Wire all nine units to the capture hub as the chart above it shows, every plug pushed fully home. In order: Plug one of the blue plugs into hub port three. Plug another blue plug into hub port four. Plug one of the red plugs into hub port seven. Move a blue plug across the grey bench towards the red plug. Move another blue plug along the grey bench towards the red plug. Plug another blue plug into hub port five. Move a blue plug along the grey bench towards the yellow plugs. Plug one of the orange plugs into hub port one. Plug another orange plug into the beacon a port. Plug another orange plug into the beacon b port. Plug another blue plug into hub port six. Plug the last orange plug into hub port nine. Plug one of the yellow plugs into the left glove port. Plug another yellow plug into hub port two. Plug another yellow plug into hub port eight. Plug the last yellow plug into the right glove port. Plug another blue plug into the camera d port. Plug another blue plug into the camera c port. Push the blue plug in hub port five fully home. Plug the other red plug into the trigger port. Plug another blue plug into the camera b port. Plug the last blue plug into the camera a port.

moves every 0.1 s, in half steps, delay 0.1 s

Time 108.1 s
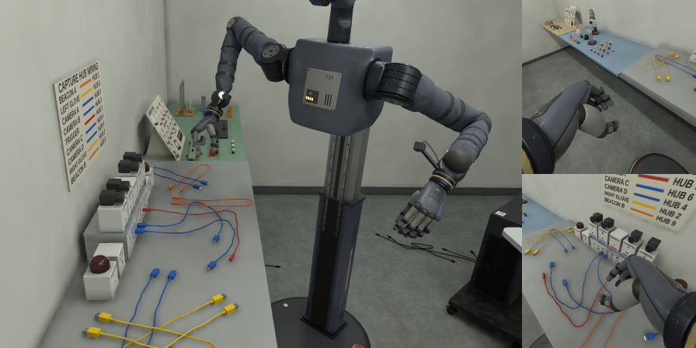C524 R456636606525585454412500452017t515524625i515570625m506544574r490540566l479539559e477535690 L597636486451586517532500595030t515476624i521431625m504431625r488430622l473428609e674590567

B500500473
R499500502 B501500465
B501500458
L498500499 B501500451
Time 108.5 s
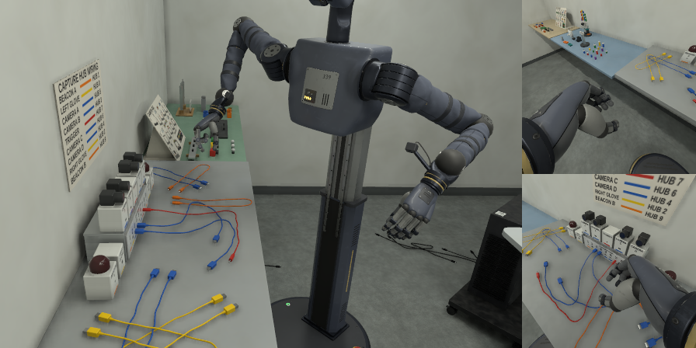C524 R457636615522585452409500459017t515524625i515570625m506544574r490540566l479539559e485535697 L588636484452585521540500592030t515476624i521431625m504431625r488430622l473428609e671590559

B501500445
B501500439
B500500434
R501500502 L499500502 B501500429
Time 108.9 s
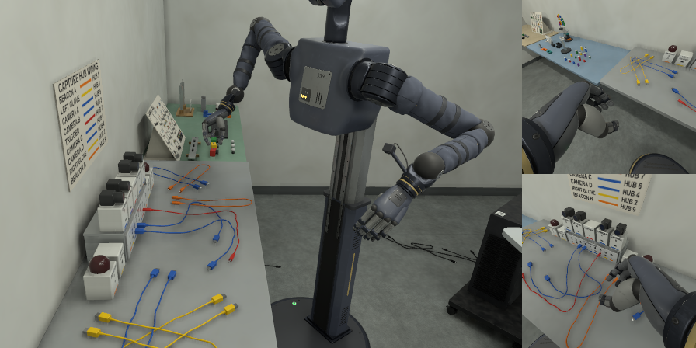C524 R461636633513585450403500475017t515524625i515570625m506544574r490540566l479539559e503535709 L569636482457585529555500584030t515476624i521431625m504431625r488430622l473428609e663590542

B501500425
B501500423
B501500421
B501500419
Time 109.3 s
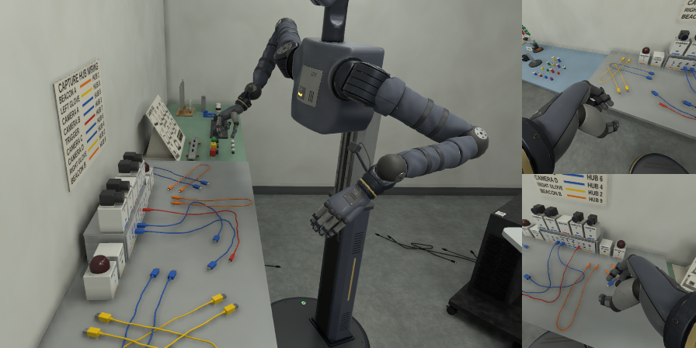C524 R472636657502585448400500498017t515524625i515570625m506544574r490540566l479539559e531536721 L542636485464586538572500569030t515476624i521431625m504431625r488430622l473428609e648590522

B501500419
B501500420
B501500421
B501500423
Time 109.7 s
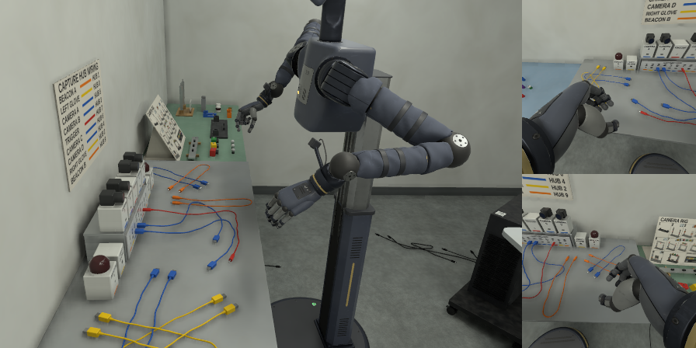C524 R490636679489585449403500522017t515524625i515570625m506544574r490540566l479539559e562536726 L515636495475586545587500549030t515476624i521431625m504431625r488430622l473428609e626590504

B501500426
B501500430
B501500435
B501500441
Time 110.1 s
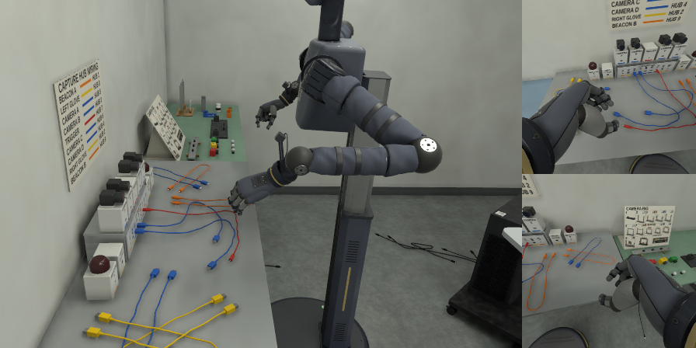C524 R510636694477585453410500544017t515524625i515570625m506544574r490540566l479539559e592536724 L493636510486586550596500528030t515476624i521431625m504431625r488430622l473428609e603590493

B501500447
B501500453
R499500498 B500500460
B500500468
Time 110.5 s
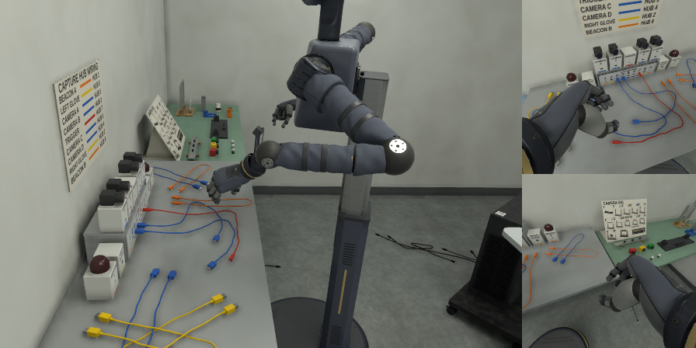C524 R527636703469585458419500559017t515524625i515570625m506544574r490540566l479539559e613536718 L479636523494586552599500511030t515476624i521431625m504431625r488430622l473428609e585590489

B501500476
L500500497 B501500483
R497500500 L500500497 B500500492
R497500500
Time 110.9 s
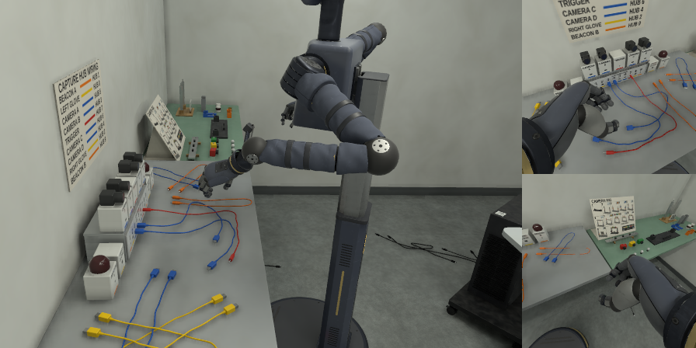C524 R536636705466585460424500565017t515524625i515570625m506544574r490540566l479539559e622536715 L473636531499586552600500503030t515476624i521431625m504431625r488430622l473428609e576590488

hold
R500500500
hold
hold
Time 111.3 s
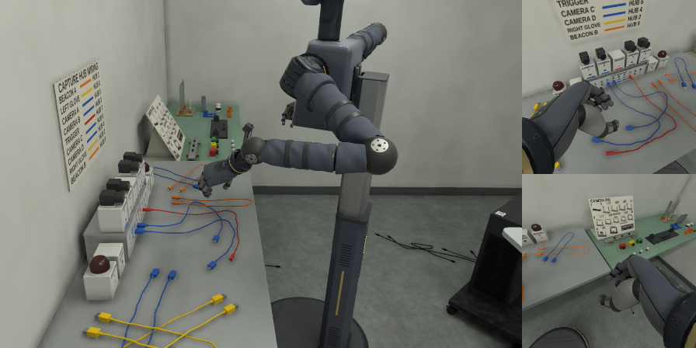C524 R536636705466585460424500565017t515524625i515570625m506544574r490540566l479539559e622535715 L474636531499586552600500503030t515476624i521431625m504431625r488430622l473428609e576590488

E503500
E520500
E546500
E567500
E569500
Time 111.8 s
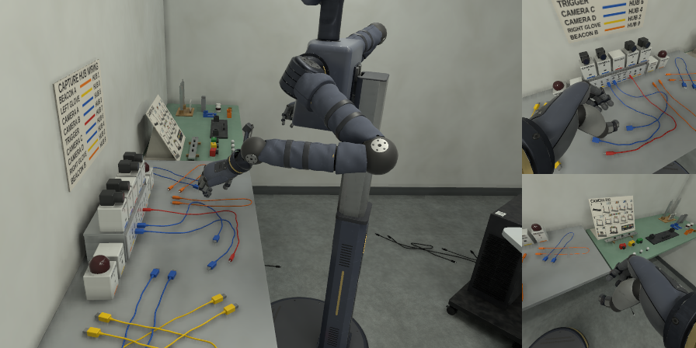C524 R536636705466585460424500565017t515524625i515570625m506544574r490540566l479539559e622535715 L473636531499586552600500503030t515476624i521431625m504431625r488430622l473428609e576590488

E549500
hold
hold
hold
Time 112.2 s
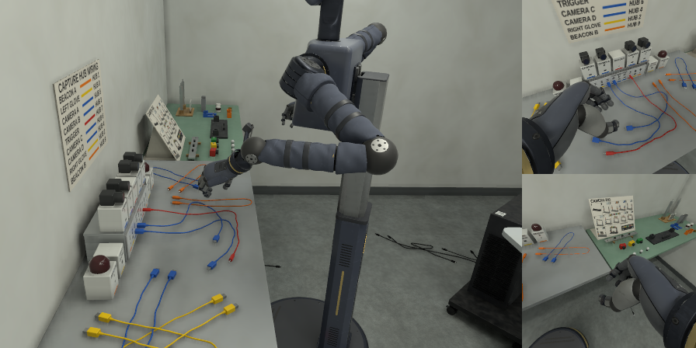C524 R536636705466585460424500565017t515524625i515570625m506544574r490540566l479539559e622536715 L473636531499586552600500503030t515476624i521431625m504431625r488430622l473428609e576590488

hold
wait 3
Lt500503500i500495501m500503498
Lt499513502i498484503m500515488r500510495l501505499
Lt500526501i496472501m501522472r501524479l504522490
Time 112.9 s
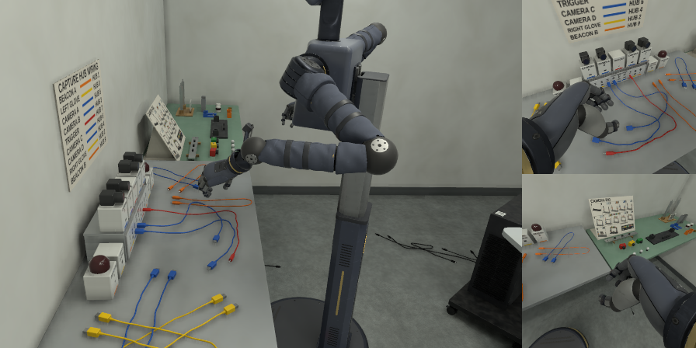C524 R536636705466585460424500565017t515524625i515570625m506544574r490540566l479539559e622536715 L473636531499586552600500503032t515477625i521428626m504433624r488431622l473428609e576590488

Lt500531499i495472498m502521457r502529459l507533471
Lt501524497i496480496m502511466r503518454l505526456
Li498490497m501503481r501506470
Lm500501494l500500480
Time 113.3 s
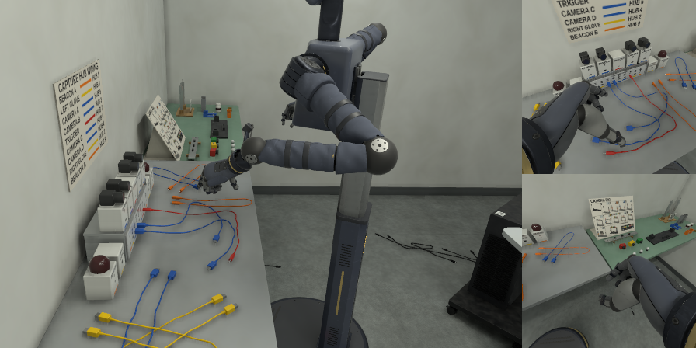C524 R536636705466585460424500565017t515524625i515570625m506544574r490540566l479539559e622536715 L473636531499586552600500503067t515509624i516397625m506457580r490461576l479462572e576590488

Lm500500495
L498502501t500497501i500503501r500499496l500499496
L480516503t500489501i500511501e482538509
L455532504502500499500i500511501e461578523
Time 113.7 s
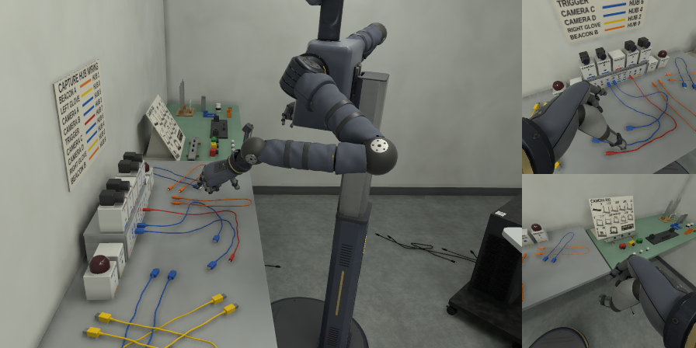C524 R536636705466585460424500565017t515524625i515570625m506544574r490540566l479539559e622535715 L473636531499586552600500503069t515510624i515396624m506457574r490460568l479461560e576590488

L433546492508502499500t500488500i500513500r500500499e441582519
L424558479515506499500t500490500i500512500e428558501
L422562460519508500500t500488500i500513500
L424562443520508501500t500487500i500513500
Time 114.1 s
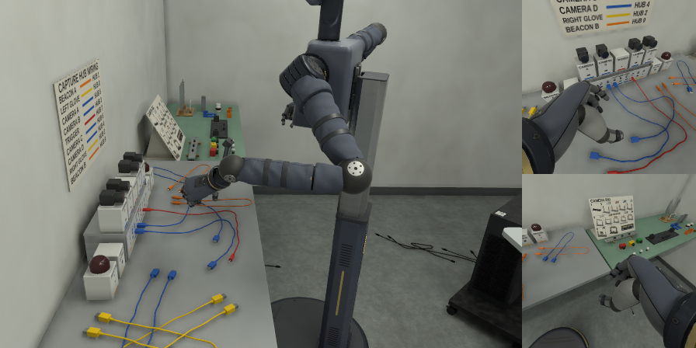C524 R536636706466585460424500565017t515524625i515570625m506544574r490540566l479539559e622535715 L458647528501581559600499500045t515495625i516414625m506457574r490460566l479461559e564605490

L431560432520506501500t500489500i500512500
L435558426517508500500t500490500i500511500
L440556422511508500500t500491500i500505500
L443554419506508500500t500492500i500504500
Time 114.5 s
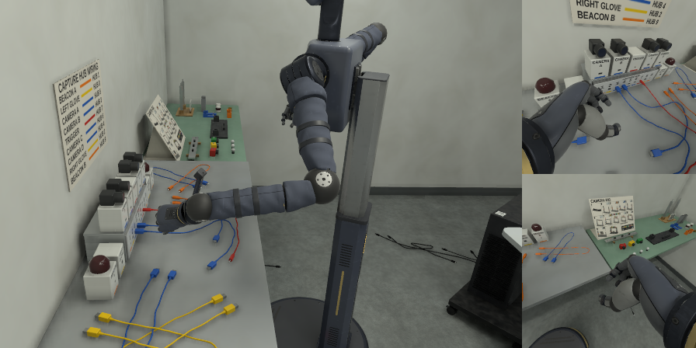C524 R536636705466585460424500565017t515524625i515570625m506544574r490540566l479539559e622536715 L443660513505571570600500493024t515482625i516428625m506457574r490460566l479461559e544613489

L449554418499508498500t500493498i500510498m500500499r500500499
L454552421494508500500t500499500i500502500m500499500
L463552426486508503500t501491498i501509498
L469552437482508502500t502478494i503518494m500500497r500500497l500500497
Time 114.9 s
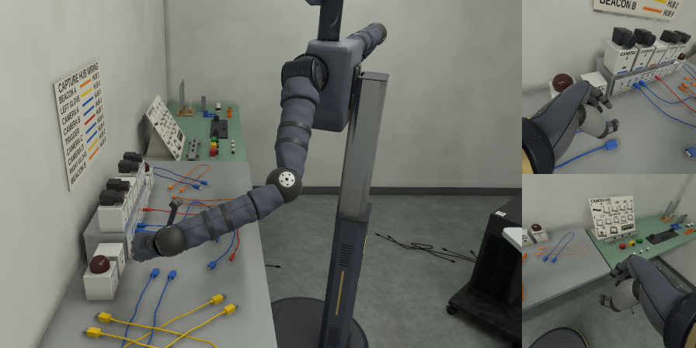C524 R536636705466585460424500565017t515524625i515570625m506544574r490540566l479539559e622536715 L432671496510571569599500486015t515475624i516434625m506457574r490460566l479461559e520614490

L480552463484504502500t499501501i499497501m500500501r500500501l501500500
L491548486487502500500t499508502m500500501r500500501l500500501
L499534496492502501500
Ll500500501
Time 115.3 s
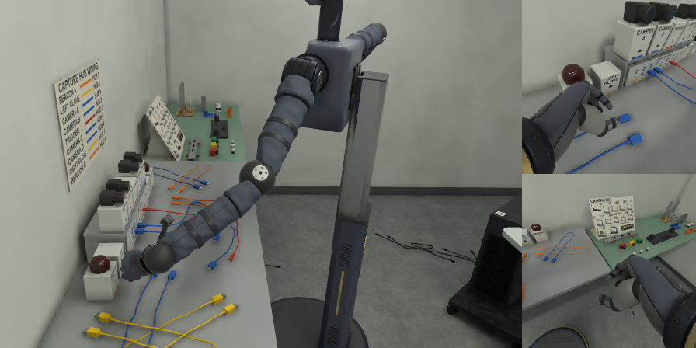C524 R535636705466585460424500565017t515524625i515570625m506544574r490540566l479539559e622536715 L428682489511578562598500482012t515472624i515434625m506456574r490460566l479461559e503611494

hold
hold
hold
hold
L502506518
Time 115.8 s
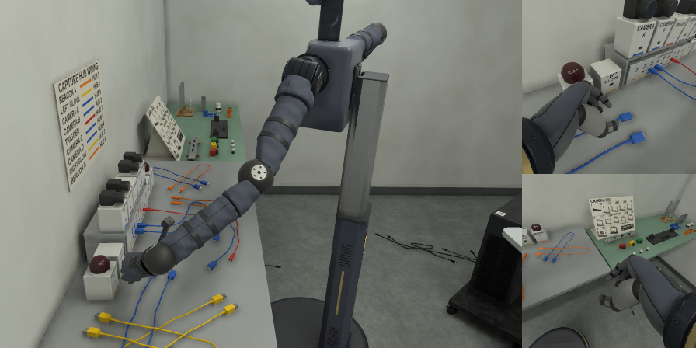C524 R536636705466585460424500565017t515524625i515570625m506544574r490540566l479539559e622536715 L428683488511579561598500482016t515475624i515432626m506456574r490460566l479461560e502611494

L507512536500498500500
L511518541
L511524536500498500500
L506528523
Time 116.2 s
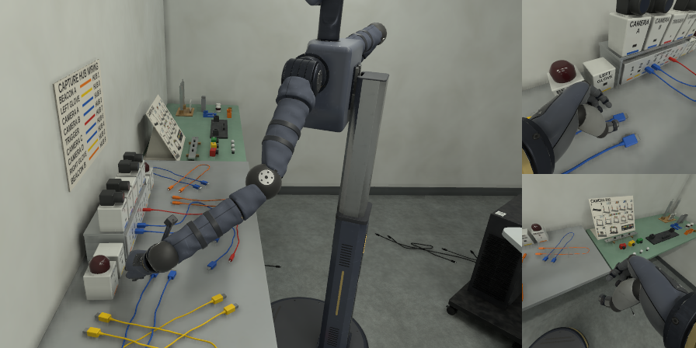C524 R536636705466585460424500565017t515524625i515570625m506544574r490540566l479539559e622536715 L430685494511579561598500482016t515475624i515432626m506456574r490460566l479461560e508615495

L502528512
L499522504
L499516503
L500510500
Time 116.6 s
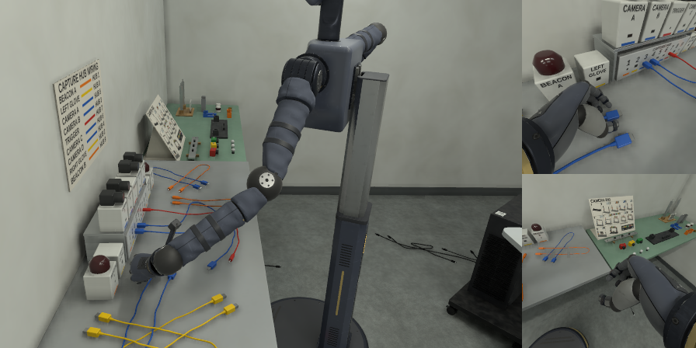C524 R536636705466585460424500565017t515524625i515570625m506544574r490540566l479539559e622536715 L430691498510579561599500483016t515475624i515432626m506456574r490460566l479461560e507617498

L500506500
hold
hold
hold
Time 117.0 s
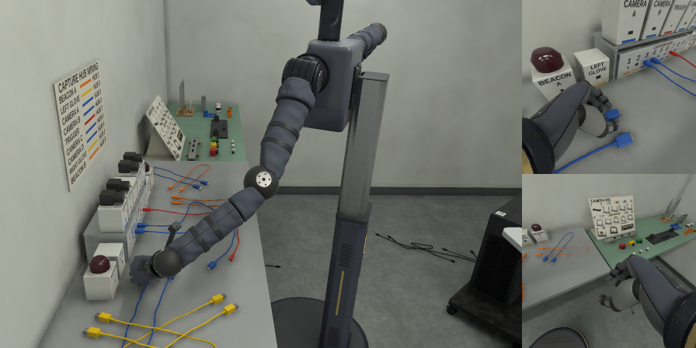C524 R536636706466585460424500565017t515524625i515570625m506544574r490540566l479539559e622535715 L430692498510579561599500483016t516475624i515432626m506456574r490460566l479461560e506617499

Lt499495500i500506500
hold
Lt499494500i500506500
Lt499495500i500507500
L502504499t499495500i500507500
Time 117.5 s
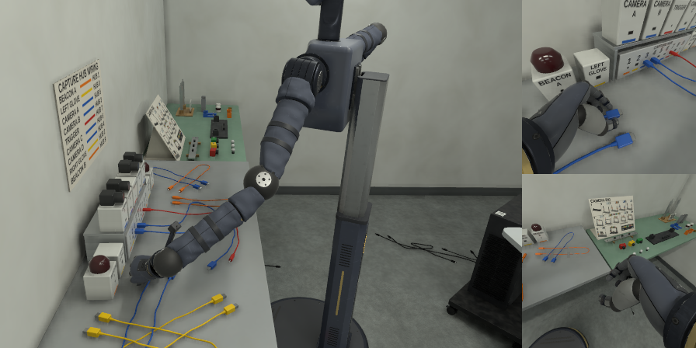C524 R536636706466585460424500565017t515524625i515570625m506544574r490540566l479539559e622536715 L430692498510579561599500483010t516471625i515436626m506456574r490460566l479461560e506617499

Lt499495500i501508500
Lt500498499i501506498
Lt501483494i503520492m500500498r500500498l500500499
Lt503468485i506533482m500500497r500500497l501500497
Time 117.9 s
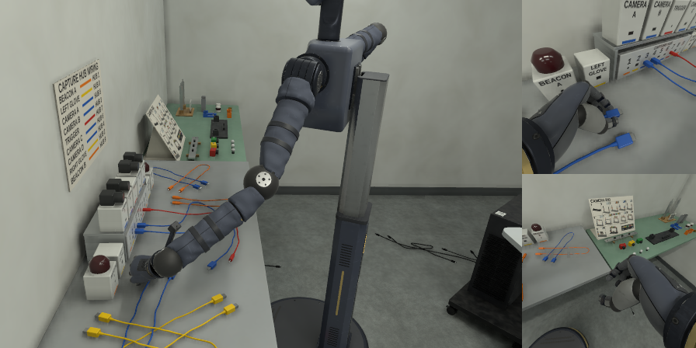C524 R536636706466585460424500565017t515524625i515570625m506544574r490540566l479539559e622536715 L430692498510579561599500483006t516469625i516440627m506456574r490460566l479461560e506617499

Lt505458477i509541475
Li509539476m500500497r500500497l501499497
Lt504459478m500500497r500500497l501500497
Li509540475m500500497
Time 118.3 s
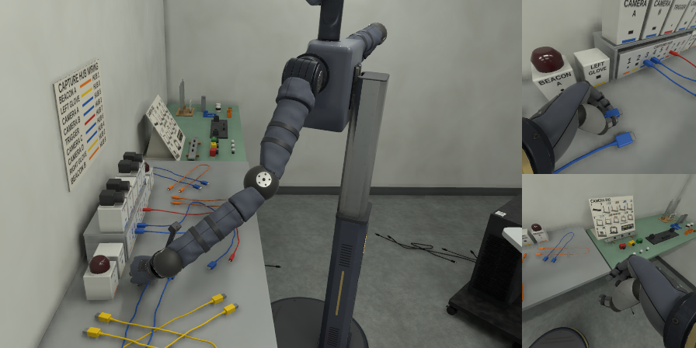C524 R536636706466585460424500565017t515524625i515570625m506544574r490540566l479539559e622536715 L430692498510579561599500483003t516467624i516441626m506456571r490460562l479460556e506617499

Lm500500497r500500497l500500498
hold
Lm500500497r500499497l500500498
hold
Lm500500497r500499498l500499498
hold
Li509540475m499504498r500503501l501502502
